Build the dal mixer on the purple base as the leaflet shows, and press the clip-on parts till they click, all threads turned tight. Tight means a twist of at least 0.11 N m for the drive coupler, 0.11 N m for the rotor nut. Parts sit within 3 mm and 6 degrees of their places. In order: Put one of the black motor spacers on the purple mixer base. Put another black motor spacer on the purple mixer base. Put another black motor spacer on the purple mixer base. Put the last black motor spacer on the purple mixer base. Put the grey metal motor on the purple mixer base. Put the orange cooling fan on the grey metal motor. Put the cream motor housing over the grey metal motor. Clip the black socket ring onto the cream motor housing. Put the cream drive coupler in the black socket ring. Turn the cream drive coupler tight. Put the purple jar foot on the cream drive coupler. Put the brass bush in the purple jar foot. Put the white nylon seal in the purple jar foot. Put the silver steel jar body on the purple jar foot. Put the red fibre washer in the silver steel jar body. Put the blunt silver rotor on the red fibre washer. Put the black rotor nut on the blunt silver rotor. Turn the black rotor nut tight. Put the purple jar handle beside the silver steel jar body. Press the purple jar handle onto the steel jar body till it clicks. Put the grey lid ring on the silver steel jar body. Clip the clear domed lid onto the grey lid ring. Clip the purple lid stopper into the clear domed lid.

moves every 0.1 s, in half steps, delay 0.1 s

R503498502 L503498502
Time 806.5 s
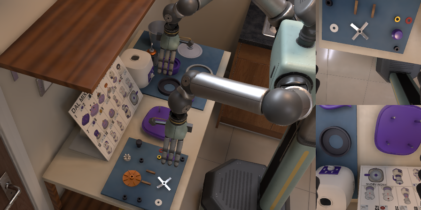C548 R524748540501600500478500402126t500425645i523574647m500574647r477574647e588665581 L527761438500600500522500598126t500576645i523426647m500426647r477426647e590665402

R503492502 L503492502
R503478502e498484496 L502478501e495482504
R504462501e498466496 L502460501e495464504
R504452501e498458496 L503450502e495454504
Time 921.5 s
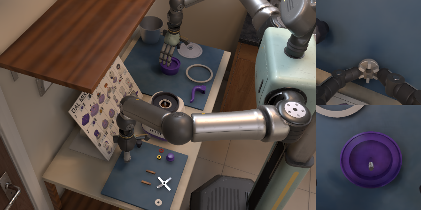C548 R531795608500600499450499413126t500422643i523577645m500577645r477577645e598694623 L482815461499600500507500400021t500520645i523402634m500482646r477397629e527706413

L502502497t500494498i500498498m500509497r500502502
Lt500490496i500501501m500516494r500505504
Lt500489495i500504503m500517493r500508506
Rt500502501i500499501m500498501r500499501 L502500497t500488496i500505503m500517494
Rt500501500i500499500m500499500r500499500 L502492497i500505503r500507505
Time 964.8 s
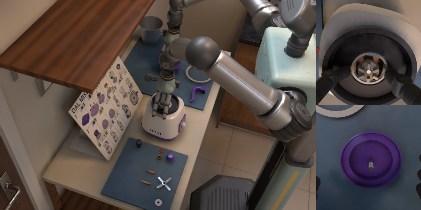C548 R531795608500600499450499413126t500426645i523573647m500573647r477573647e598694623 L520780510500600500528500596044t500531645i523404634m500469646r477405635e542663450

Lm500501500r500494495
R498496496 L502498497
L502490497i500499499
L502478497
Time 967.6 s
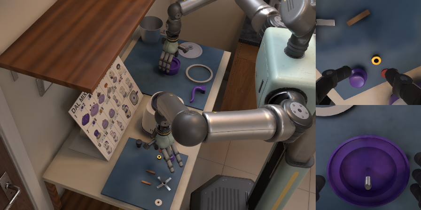C548 R530809607500600500450500413113t500433645i523566647m500564647r477564647e594702622 L518804458500600500439500579044t500532645i523398629m500470646r477398629e532688399

R504512498502500501500t500511502i500495501m500495501r500494501e489508495
Rt500501500i500499500m500500499r500500499
Rt500505500i500498500m500497500r500497500
Rt500496499i500501499m500502500r500503500
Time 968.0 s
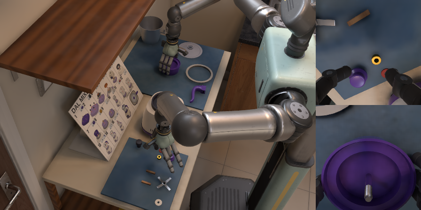C548 R531811607500600500450500413107t500438646i523563648m500562647r477562647e594703622 L518803458500600500439500579044t500532645i523398629m500470646r477398629e532688399

R501498498500500500500m500502500
Rt500498499m500499500r500498500
Rt500504499i500497499m500494499r500493499
Rt500508500i500493500m500491500r500490500
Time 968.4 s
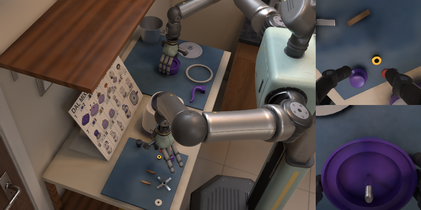C548 R531811607500600500450500413106t500437645i523563647m500561647r477560647e594703622 L518803458500600500439500579044t500532645i523398629m500470646r477398629e532688399

Rt500510500i500490500m500496500r500496500
Rt500502500i500495500m500501500r500496500
Rt500496500i500495500r500497500
Rt500502501i500498500m500495501
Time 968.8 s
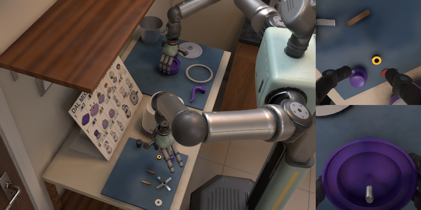C548 R531811607500600500450500413103t500440645i523555647m500560646r477555647e594703622 L518803458500600500439500579044t500532645i523398629m500470646r477398629e532688399

Rt500517502i500492501m500489502r500492501
Rt500532500i500487501m500483501r500487501
Rt500533499i500485501m500482501r500485501
R502496497t500532498i500482500m500479500r500482500
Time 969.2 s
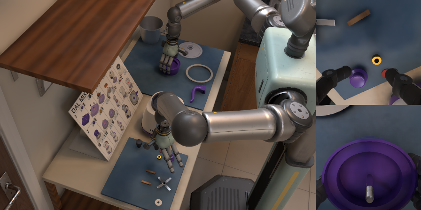C548 R531811607500600500450500413097t500444646i523555647m500559647r477554647e594703622 L518803458500600500439500579044t500532645i523398629m500470646r477398629e532688399

R502486497m500478501r500481500
R500470493i500481500
R499448474
R497430449
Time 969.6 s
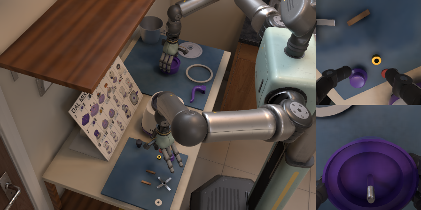C548 R531807606500600500450500413097t500444645i523555647m500559647r477554647e595702622 L518803458500600500439500579044t500532645i523398629m500470646r477398629e532688399

R494428419
R491432395e461468479
R491436385e449464471
R489438387e445452463
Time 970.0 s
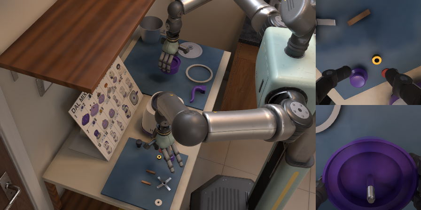C548 R529793588499600501450500413097t500444645i523555647m500559647r477554647e591697620 L518803458500600500439500579044t500532645i523398629m500470646r477398629e532688399

R491436385e442448457
R491434385e442436447
R492436384e441436438
R490436383e444436433
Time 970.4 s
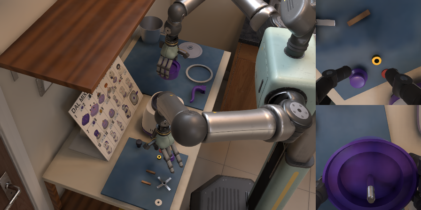C548 R526778560500600501450501413097t500444645i523555647m500559647r477554647e577682608 L518803458500600500439500579044t500532645i523398629m500470646r477398629e532688399

R490442383497500500500e447442426
R491448381e448456424
R492466377e441472417
R490484375e439486410
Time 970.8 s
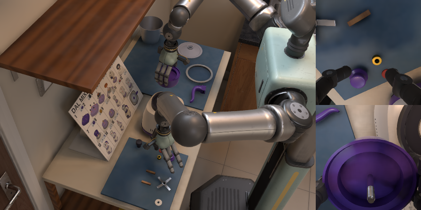C548 R524768535500600500450500413097t500444645i523555647m500559647r477554647e565671591 L518803458500600500439500579044t500532645i523398629m500470646r477398629e532688399

R489494377e441496407
R492498387e449502410
R495500420
R498504457
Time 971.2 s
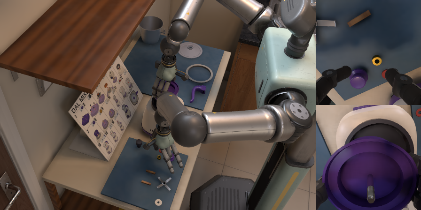C548 R522767513500600500450500413097t500444645i523555647m500559647r477554647e556670576 L517803458500600500439500579044t500532645i523398629m500470646r477398629e532688399

R502504487
R503500500
hold
hold
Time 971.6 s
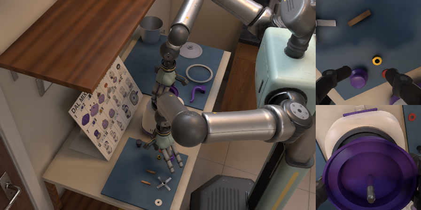C548 R522768510500600500450500413097t500444645i523555647m500559647r477554647e554671572 L518803458500600500439500579044t500532645i523398629m500470646r477398629e532688399

hold
hold
hold
R503498502
hold
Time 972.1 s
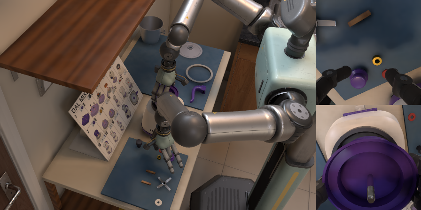C548 R522768510500600500450500413097t500444645i523555647m500559647r477554647e554671572 L518803458500600500439500579044t500532645i523398629m500470646r477398629e532688399

hold
hold
R503500502
R505504503
R505510506
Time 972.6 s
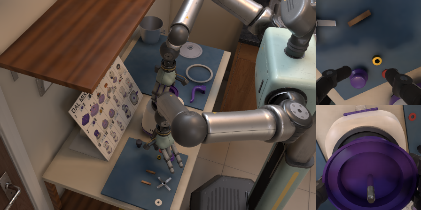C548 R522769510500600500450500413097t500444645i523555647m500559647r477554647e554672572 L518803458500600500439500579044t500532645i523398629m500470646r477398629e532688399

R505514506
R504518505499500502500
R503520502
R504518501
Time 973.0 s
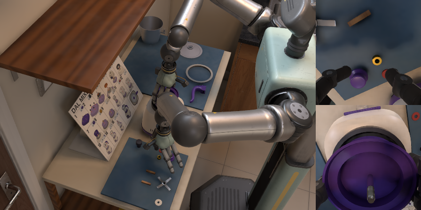C548 R523773511500600499450499413097t500444645i523555647m500559647r477554647e553674574 L518803458500600500439500579044t500532645i523398629m500470646r477398629e532688399

R503514500
R503510500
R502504501
R502500501
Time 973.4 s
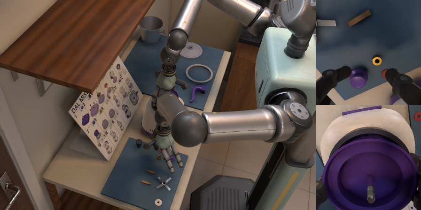C548 R523776511500600499450499413097t500444645i523555647m500559647r477554647e553676574 L518803458500600500439500579044t500532645i523398629m500470646r477398629e532688399

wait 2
R503500500t500515501i500490501m500489501r500490501
Rt500500501i500500501m500500501r500500501
Rt500499500i500501500m500501500r500501500
hold
Ri500501500m500501500r500501500
Rt500500501
Rt500496500i500505500m500505500r500505500
Rt500490500i500508500m500507500r500509500
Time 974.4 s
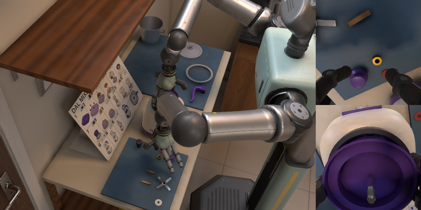C548 R523776511500600499450499413103t500441645i523558647m500562647r477557647e553676573 L518803458500600500439500579044t500532645i523398629m500470646r477398629e532688399

Rt500486499i500511500m500510500r500511500
Ri500510500m500508500r500510500
Rt500494500m500503500
hold
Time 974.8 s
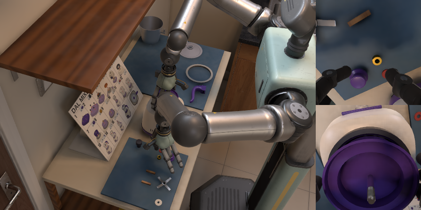C548 R523776511500600499450499413126t500428645i523571647m500574646r477570647e553676574 L518803458500600500439500579044t500532645i523398629m500470646r477398629e532688399

Rm500498500
Rm500498500
R502490501 L500500510
R502478501 L494502525
R503454502e511472498 L495502528
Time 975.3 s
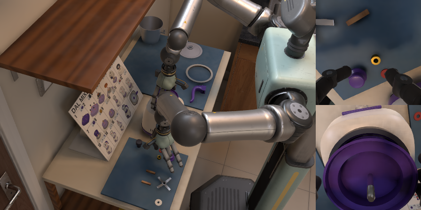C548 R523775511500600499450499413126t500427645i523571647m500571647r477571647e553676574 L517803459500600500439500579044t500532645i523398629m500470646r477398629e532688400

R505430503e521454498 L498500516
R507424525500498500500e538438512 L502498504
R512440563500492500500e550450543
R515466599500488500500e555478571
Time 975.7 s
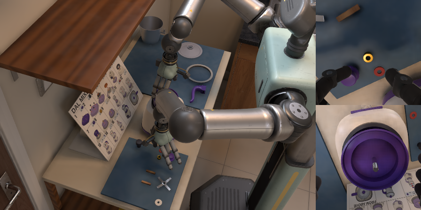C548 R523760517499600499453499412126t500427645i523571647m500571647r477571647e561664578 L516804462500600500439500579044t500532645i523398629m500470646r477398629e531688403

R520492624501486498500e556500587
R519514632501484498500e556516587
R516534626500484500500e552526579
R517550618500484500500e546542574
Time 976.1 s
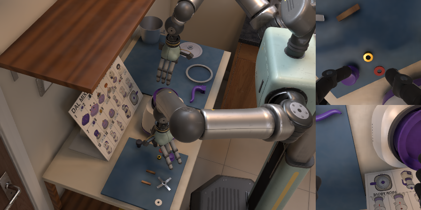C548 R527763544500600499463499407126t500427645i523571647m500571647r477571647e574666597 L516804463500600500439500579044t500532645i523398629m500470646r477398629e531689403

R517558610503486500500e540552568
R515562614503486500500e542552559
R510558617503486500500e543544550
R500544620502484501500e541536542
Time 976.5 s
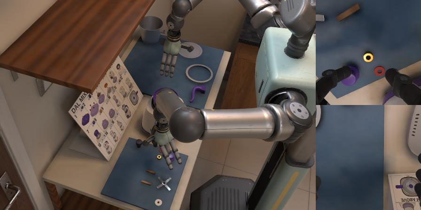C548 R529775569500600499473499404126t500427645i523571647m500571647r477571647e584677611 L516804462500600500439500579044t500532645i523398629m500470646r477398629e531689403

R489530622500484500500
R478516624500484500500
R472504622503484500500 L501500498
R466498623503484500500e497522505
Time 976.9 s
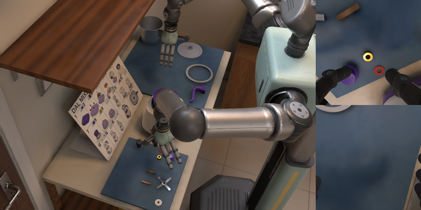C548 R524780597500600499485499401126t500427645i523571647m500571647r477571647e591682617 L516804463500600500439500579044t500532645i523398629m500470646r477398629e531689403

R466496621502484501500
R468498622502482501500
R469498620502482501500
R467496619502484501500e449520476
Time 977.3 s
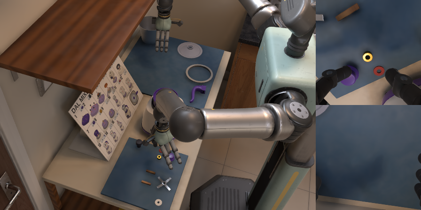C548 R517780624500600499498499400126t500427645i523571647m500571647r477571647e587685616 L516804463500600500439500579044t500532645i523398629m500470646r477398629e531689403

R470496608502486501500
R474498592503488502500
R480496567503490502500
R490494535e455526470
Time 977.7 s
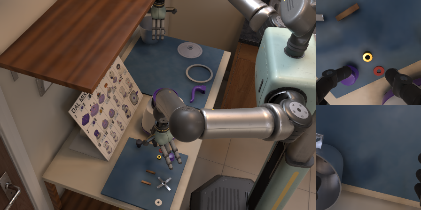C548 R511781643500600499506499400126t500427645i523571647m500571647r477571647e578689611 L516804463500600500439500579044t500532645i523398629m500470646r477398629e531689403

R496494512502498501500e474520484
hold
hold
R505498496
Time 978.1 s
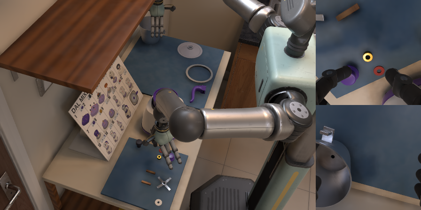C548 R510780647500600500508500400126t500427645i523571647m500571647r477571647e573692608 L516804463500600500439500579044t500532645i523398629m500470646r477398629e531688403

hold
Rm500501500r500501500
Rt500498500i500502500m500502500r500502500
Rm500503500r500502500
Rt500498500i500502500r500502500
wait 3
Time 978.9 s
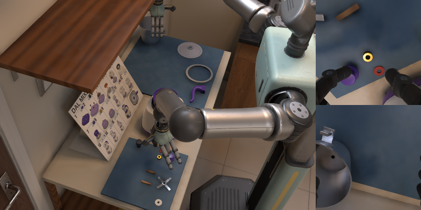C548 R510780646500600500508500400126t500424645i523574647m500574647r477574647e573692608 L516804463500600500439500579044t500532645i523398629m500470646r477398629e531688403

hold
L502506497t500496500m500503500
L502516497t500493500m500506500
L502534497t500490500m500509500
L503546495t500489500m500511500
R502498497 L502546497t500488500m500512500e493542507
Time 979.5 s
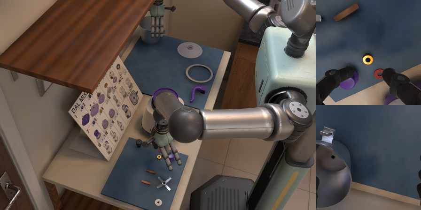C548 R510780646500600500508500400126t500424645i523574647m500574647r477574647e573692608 L516809462500600500439500579030t500525645i523398629m500477646r477398629e529693404

L504538498t500497499m500503499e495546497
L504524498t500493498i500504503m500508497r500503503e497534500
L502510497t500497500i500499500m500502500r500500499e499518502
Lt500501500m500499501
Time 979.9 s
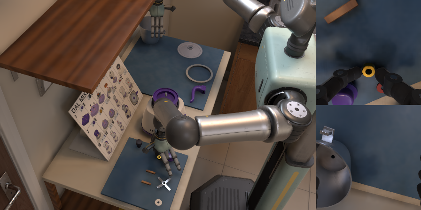C548 R510780647500600500508500400126t500424645i523574647m500574647r477574647e573693608 L517816462500600500439500579016t500518645i523399630m500484645r477398630e529699404

Lt500498499i500499500m500503499r500500499
Lt500495498i500505505m500509497r500501501
L501500498t500493497m500511495r500504503
Li500507506m500510496r500505504
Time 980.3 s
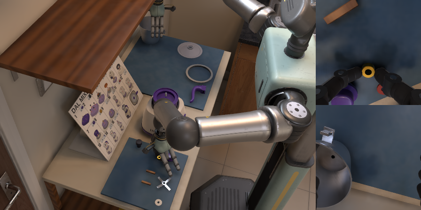C548 R510780647500600500508500400126t500424645i523574647m500574647r477574647e573693608 L517816462500600500439500579013t500517644i523400631m500486646r477402634e529700404

Lt500492497i500507505m500510496r500506504
Rt500503500i500496500m500497500r500496500 L502494497i500507505r500504503
Rt500507500i500493500m500493500r500493500 L502482497i500506504
Rt500510500i500491500m500490500r500490500 L501460498t500493498i500507504
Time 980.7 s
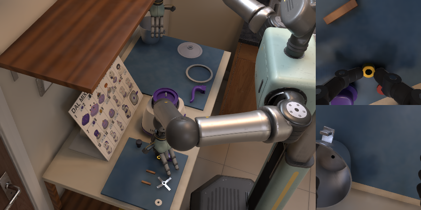C548 R510780647500600500508500400126t500426645i523571647m500572647r477571647e573693608 L517816462500600500439500579012t500516644i523408638m500486645r477411640e529699403

Rt500511499i500490499m500490499r500490499 L502436501
Rt500509499i500490499m500490499r500490499 L504416512i500506504r500501500
Rt500507500i500490500m500490500r500490500 L506402529i500506503
Rt500506500i500490500m500494500r500490500 L508396547e505438535
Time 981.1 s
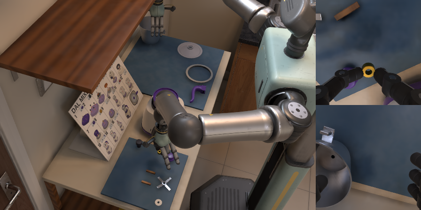C548 R510780646500600500508500400102t500438645i523558647m500558646r477558647e573693608 L517801464500600500439499579012t500516644i523415642m500486645r477412640e531689403

Rt500506500i500495500m500494500r500495500 L508394562i500502501r500504502e504436550
Rt500507500i500496500m500495500r500496500 L509396567i500503501r500506503e506442553
Rt500500501m500498500 L509394570e511444557
Rt500509501i500492500m500492501r500492500 L511402574r500505503
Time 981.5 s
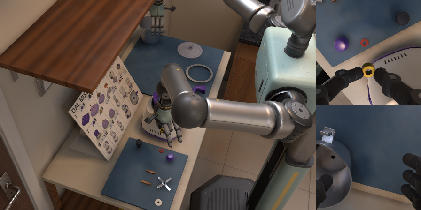C548 R510781647500600500508500400089t500445645i523551647m500552646r477551647e573693608 L518778478500600500439500579012t500516644i523420644m500486645r477416642e533675413

Rt500500499i500499500m500498500r500499500 L513414583i500502501r500505502
Rt500503499 L513430595e521448598
Rt500506499i500498500m500498500r500498500 L514456605498500499500e523458609
Rt500502500i500501500m500501500r500501500 L513476592
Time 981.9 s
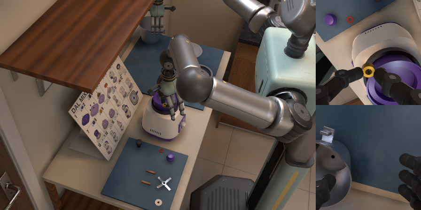C548 R510780646500600500508500400084t500447645i523549647m500549647r477549647e573692608 L520761498500600500439500579012t500516644i523422645m500486645r477422645e537665432

L510492566
Rt500499500 L504498532
hold
hold
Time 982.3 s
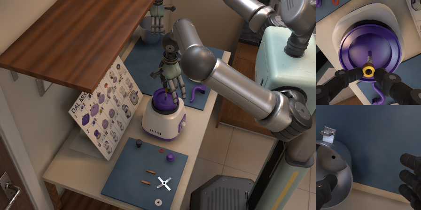C548 R510781647500600500508500400082t500449645i523549647m500549647r477549647e573692608 L522759511500600499439501579012t500516644i523423645m500486645r477422645e538665441

hold
L503498500502500501500
hold
hold
